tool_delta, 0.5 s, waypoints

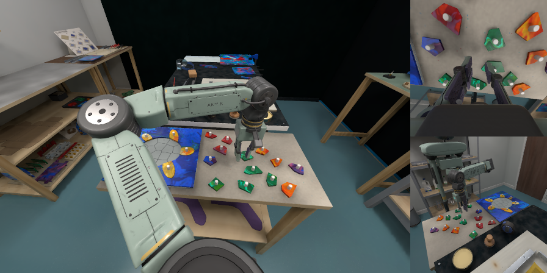R 142 422 372, -1 100 1, 100 1 6, 27. Base. Camera 495, 0 67 74, 100 0 0

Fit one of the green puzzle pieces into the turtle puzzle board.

R471543507499499496500 B500500500
